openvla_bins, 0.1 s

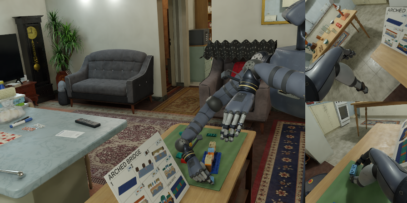R 276 371 1368, 72 69 3, -21 26 -94, 17, tips 13 23 125, 15 64 126, 7 45 63, -10 43 56, -22 41 51. L 273 101 987, 6 96 29, 70 -25 67, 96, tips 15 12 123, 21 -106 124, 4 -106 125, -13 -107 122, -28 -104 102. Base. Camera 792, -6 -96 -29

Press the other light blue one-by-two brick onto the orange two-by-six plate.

128 130 128 128 128 128 5 128 128 128 128 128 128 128 128 128 128 128 128 128 128 128 128 128 128 128 128 128 255 128 128 128 128 128 128 128 128 128 128 128 128 128 128 128 128 128 128
